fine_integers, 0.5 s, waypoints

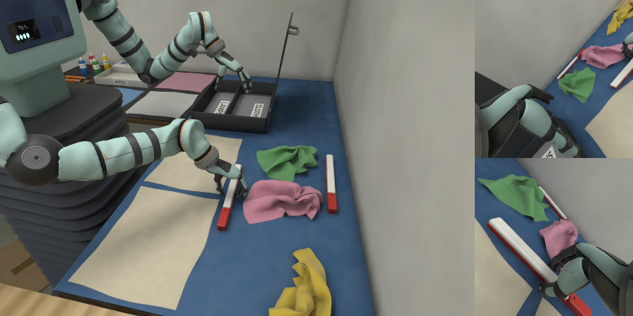R 502 2 19, 0 1 -100, 100 9 0, 32, tips 13 17 105, 18 61 105, 4 63 105. L 433 282 195, 0 0 -100, -100 0 0, 81, tips 13 10 103, 18 -89 104, 3 -90 105. Base. Camera 662 -528 527, -21 79 -58, 97 25 0
50237,243,1939,-21143,-23151,-28,3218,1303,1714,10463,1755,6126,10545,364,6260,10525,43250,28166,19458,22196,-22192,-9,8060,1268,1033,10331,1784,-8904,10426,346,-8954,10525,0,0,0

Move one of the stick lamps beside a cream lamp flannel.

50237,251,1937,-21141,-23153,-25,1900,1302,2297,10430,1752,5626,10547,367,5659,10542,43272,28152,19453,22189,-22187,-26,8060,1267,1033,10331,1784,-8904,10426,346,-8954,10525,-5,-1,0
